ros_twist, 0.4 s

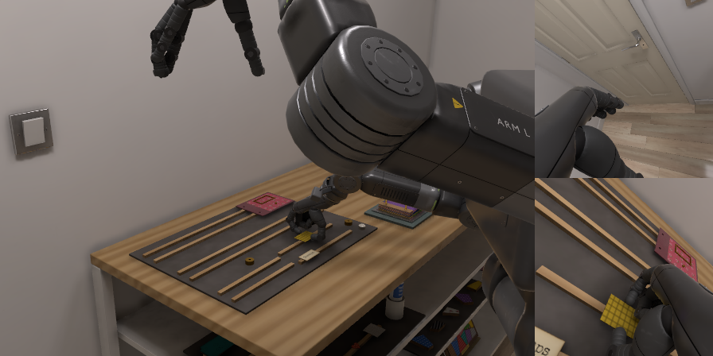R 347 -488 10, 0 0 -100, 82 -57 0, 18, tips 17 23 107, 17 69 108, 7 43 74, -10 40 65, -21 39 59. L 467 82 531, 0 0 -100, -100 0 0, 96, tips 15 12 123, 21 -106 124, 4 -106 125, -13 -107 122, -28 -104 102. Base. Camera 331 787 646, 8 -93 -35, -100 -9 0

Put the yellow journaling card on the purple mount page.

right_twist: {linear: {x: -0.002, y: -0.001, z: 0.021}, angular: {x: 0.00, y: 0.00, z: 0.00}}
right_gripper: {position: 0.003}
right_thumb: {thumb_x: 0.000, thumb_y: 0.005, thumb_z: 0.000}
right_index: {index_x: -0.001, index_y: -0.004, index_z: 0.001}
right_middle: {middle_x: 0.000, middle_y: 0.000, middle_z: -0.006}
right_ring: {ring_x: 0.000, ring_y: 0.000, ring_z: -0.007}
right_little: {little_x: 0.000, little_y: -0.002, little_z: -0.004}
left_twist: {linear: {x: 0.001, y: -0.001, z: 0.000}, angular: {x: 0.00, y: 0.00, z: 0.00}}
left_gripper: {position: 0.096}
left_thumb: {thumb_x: 0.000, thumb_y: 0.000, thumb_z: 0.000}
left_index: {index_x: 0.000, index_y: 0.000, index_z: 0.000}
left_middle: {middle_x: 0.000, middle_y: 0.000, middle_z: 0.000}
left_ring: {ring_x: 0.000, ring_y: 0.000, ring_z: 0.000}
left_little: {little_x: 0.000, little_y: 0.000, little_z: 0.000}
cmd_vel: {linear: {x: 0.000, y: 0.000}, angular: {z: 0.000}}
